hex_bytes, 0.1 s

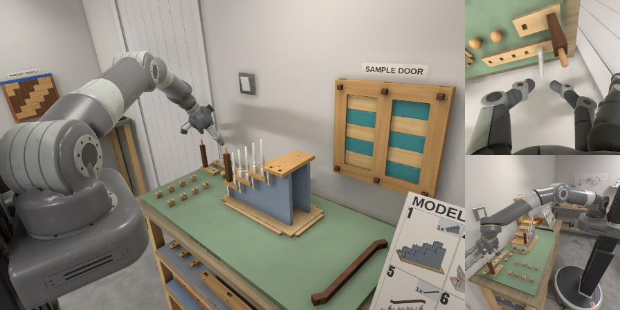R -117 487 1287, 43 86 27, -41 -9 91, 29, tips 0 -27 176, 30 125 157, 0 25 178, -30 125 157. Base. Camera 647, -4 41 91, 99 11 0

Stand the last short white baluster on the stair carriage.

8227F183C800800800D9B8008388018008008008007BF801800800800800800800
